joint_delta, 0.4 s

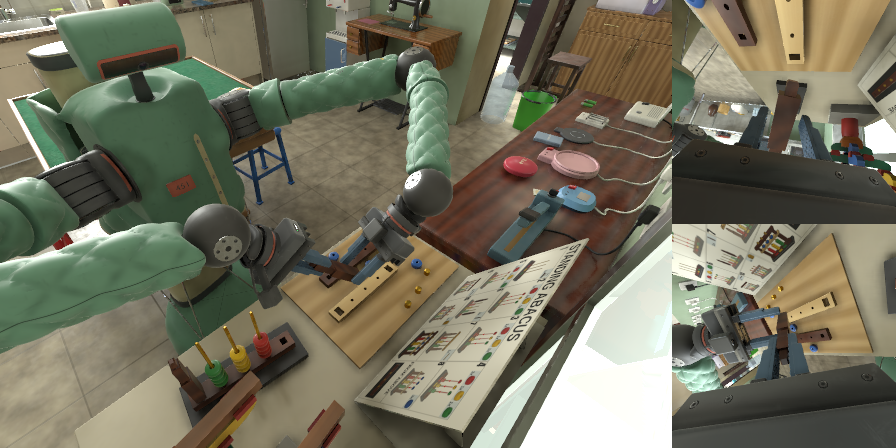R joints 125 54 -112 130 -83 38 108, 639 -73 207, 35 62 -70, -35 -61 -71, 13. L joints 109 39 -104 106 144 -61 112, 672 -11 157, -36 -61 -71, 86 -50 0, 44. Torso joints 450. Camera 876 -355 675, -41 58 -70, 81 58 0

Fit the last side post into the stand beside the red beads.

R539505519476633648395487 L577547492517485420528500
